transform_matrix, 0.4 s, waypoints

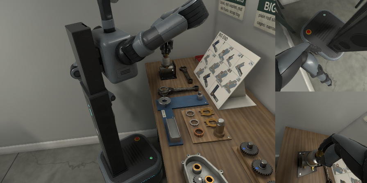R 388 -12 1024, -1 0 -100, 88 47 -1, 21, tips 17 28 123, 25 66 124, 6 66 124, -13 40 61. L -62 238 469, -75 -5 -66, -62 42 67, 96, tips 17 13 122, 29 -106 123, 6 -107 125, -18 -107 121. Base. Camera -265 -980 1501, 34 77 -54, 88 -46 -12
right matrix: -0.475 0.880 -0.010 0.388 0.880 0.475 -0.001 -0.012 0.004 -0.009 -1.000 1.024; gripper: 0.021; thumb: 0.017 0.028 0.123; index: 0.025 0.066 0.124; middle: 0.006 0.066 0.124; ring: -0.013 0.040 0.061
left matrix: -0.239 -0.616 -0.751 -0.062 -0.908 0.416 -0.052 0.238 0.344 0.669 -0.659 0.469; gripper: 0.096; thumb: 0.017 0.013 0.122; index: 0.029 -0.106 0.123; middle: 0.006 -0.107 0.125; ring: -0.018 -0.107 0.121
base: 0.000 0.000 0.000

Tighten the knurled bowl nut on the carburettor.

right matrix: 0.352 0.936 -0.003 0.391 0.936 -0.352 -0.004 -0.012 -0.005 -0.001 -1.000 1.025; gripper: 0.006; thumb: 0.020 0.051 0.116; index: 0.024 0.054 0.121; middle: 0.006 0.055 0.120; ring: -0.013 0.040 0.058
